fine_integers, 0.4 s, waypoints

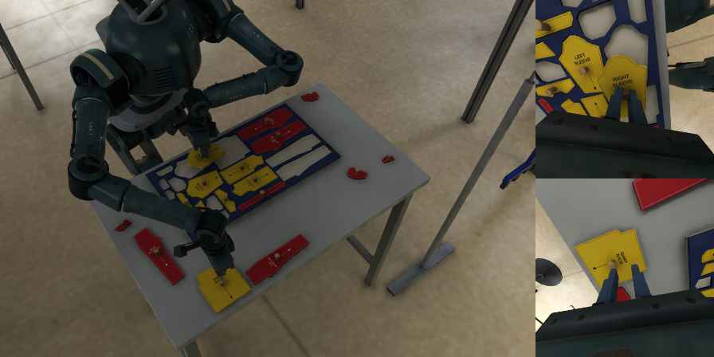R 553 -329 860, -1 0 -100, -93 37 1, 24. L 259 -70 873, 1 1 -100, -72 69 0, 13. Base. Camera 1004 -690 1998, -38 47 -80, 78 63 0
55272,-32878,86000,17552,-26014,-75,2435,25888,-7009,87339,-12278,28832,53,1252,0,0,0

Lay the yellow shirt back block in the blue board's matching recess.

57135,-34366,84867,19068,-25010,-70,2435,23048,-10327,86239,-12447,28850,11,0,5,0,3
